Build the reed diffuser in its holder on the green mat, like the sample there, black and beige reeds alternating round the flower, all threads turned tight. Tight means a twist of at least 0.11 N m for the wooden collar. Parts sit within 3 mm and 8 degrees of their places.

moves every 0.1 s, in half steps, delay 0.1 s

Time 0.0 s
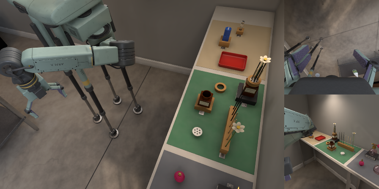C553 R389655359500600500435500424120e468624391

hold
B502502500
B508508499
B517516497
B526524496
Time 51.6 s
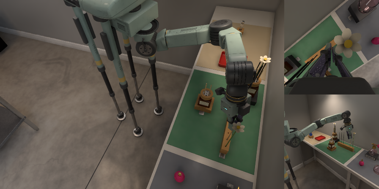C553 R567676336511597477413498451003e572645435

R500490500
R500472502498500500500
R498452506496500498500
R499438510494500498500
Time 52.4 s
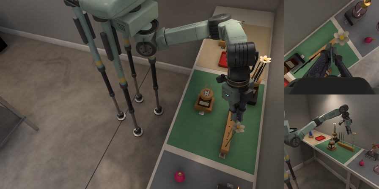C553 R566660339512595471412496453003e571639439

R489474591504518500500
R488478603504522502500
R488480607506522502500
R488482607508522499500e500502582
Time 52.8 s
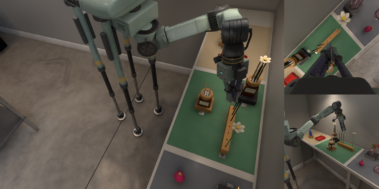C553 R564653357510595469407498463003e573639453

R489482609508522499500e491490591
R486480607508522501500e491498585
R484482598506522502500e493510569
R481486586506520502500e491506559
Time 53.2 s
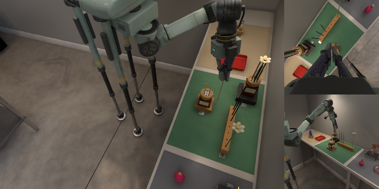C553 R561649379506596472403500478003e572639471

R478492556506514500500e484486549
R474496522504508500500e482472527
R476500500e491480507
Re498492498
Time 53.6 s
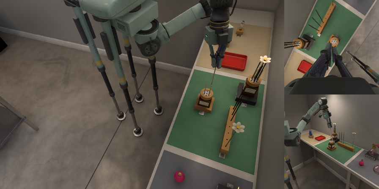C553 R557647391504596474401500488003e569637481

hold
R500500500
hold
R500506500
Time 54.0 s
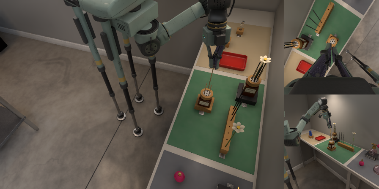C553 R555647391503597474401500488003e569636481

R500518500
R500530500
R500536498
R500546500
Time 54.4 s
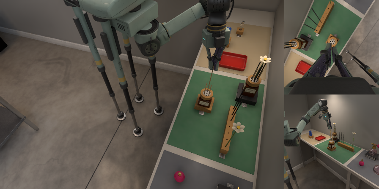C553 R555651390503597474401500488003e570639482

R500560500
R500570500
R500578500e505540518
R500568500
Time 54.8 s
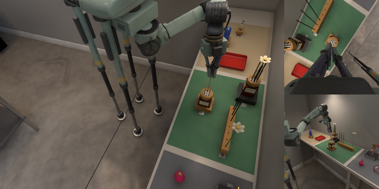C553 R555662390503597474401500488003e571645484

R500550502
R500528502
hold
hold
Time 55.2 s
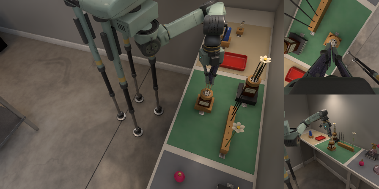C553 R555673390503597474401500488003e572651487

hold
hold
R500500498500502500510
R500500498500502500508
